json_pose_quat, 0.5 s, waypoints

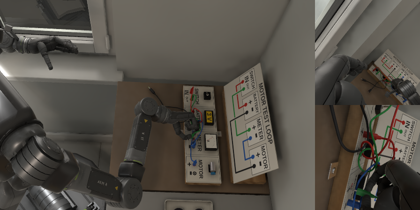R 508 -359 58, -3 -87 -50, 100 -6 4, 0, tips 18 35 107, 19 56 109, 7 45 63, -10 43 55, -22 42 50. L 309 166 190, 7 -99 -15, -100 -7 -6, 96, tips 15 12 123, 21 -106 124, 4 -106 125, -13 -107 122, -28 -104 102. Base. Camera -4 -612 1202, 38 34 -86, 73 -68 6
{"right": {"position": [0.508, -0.359, 0.058], "rotation": [0.356, 0.638, 0.584, -0.353], "gripper": 0.000, "thumb": [0.018, 0.035, 0.107], "index": [0.019, 0.056, 0.109], "middle": [0.007, 0.045, 0.063], "ring": [-0.010, 0.043, 0.055], "little": [-0.022, 0.042, 0.050]}, "left": {"position": [0.309, 0.166, 0.190], "rotation": [0.429, 0.540, -0.532, 0.492], "gripper": 0.096, "thumb": [0.015, 0.012, 0.123], "index": [0.021, -0.106, 0.124], "middle": [0.004, -0.106, 0.125], "ring": [-0.013, -0.107, 0.122], "little": [-0.028, -0.104, 0.102]}, "base": [0.000, 0.000, 0.000]}

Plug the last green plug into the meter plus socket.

{"right": {"position": [0.513, -0.364, 0.058], "thumb": [0.018, 0.043, 0.103], "index": [0.020, 0.048, 0.104], "middle": [0.007, 0.045, 0.064], "ring": [-0.010, 0.044, 0.055]}, "left": {"position": [0.310, 0.166, 0.190], "rotation": [0.428, 0.541, -0.532, 0.491]}}
